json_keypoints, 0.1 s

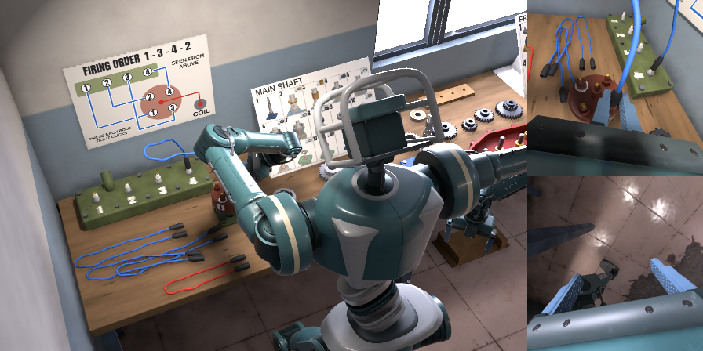R 136 -431 695, 0 0 -100, -70 -71 0, 110. L 505 183 892, 30 76 -58, 93 -37 0, 16. Base. Camera -785 543 2211, 67 -24 -70, -37 -93 -3
{"right": {"points": [136.1, -431.0, 814.7, 181.7, -384.5, 694.8, 90.6, -477.3, 694.7]}, "left": {"points": [469.1, 92.2, 961.5, 521.6, 176.3, 891.6, 488.3, 189.4, 891.5]}, "base": [0.0, 0.0, 0.000]}

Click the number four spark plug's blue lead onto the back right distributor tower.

{"right": {"points": [137.4, -430.7, 815.1, 182.7, -384.2, 695.0, 91.7, -477.0, 695.2]}, "left": {"points": [469.5, 93.7, 956.9, 513.9, 178.5, 883.8, 495.0, 186.1, 883.9]}, "base": [0.1, 0.0, 0.000]}
